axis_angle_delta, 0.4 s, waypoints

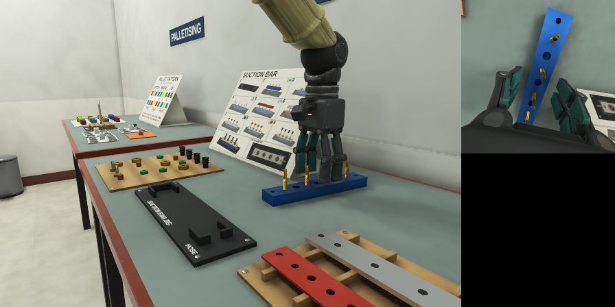R 924 -289 831, 0 0 -100, 20 98 0, 64. Camera 422 -679 1019, 57 79 -24, 81 -59 -2

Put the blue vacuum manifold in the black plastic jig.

position: 0.1 0.0 -2.8; rotation: -0.15 -0.99 0.00 0.2; gripper: 6.4
